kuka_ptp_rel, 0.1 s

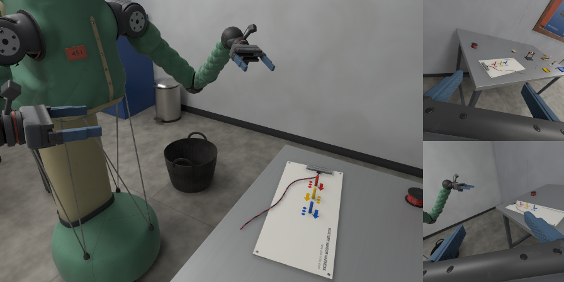R joints 10 33 19 132 -76 77 -31, 573 -295 1075, 35 93 -15, 94 -35 1, 110. L joints -3 45 18 140 -120 57 12, 617 367 1033, 85 -45 -29, -42 -90 14, 110. Torso joints 611. Camera 1155 -625 1382, -52 69 -51, 80 60 0

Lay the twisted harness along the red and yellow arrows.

R: GRIP(70.0)
L: PTP_REL {A1 0.02, A2 -0.01, A3 -0.09, A4 -0.05, A5 -0.06, A6 0.03, A7 0.02}
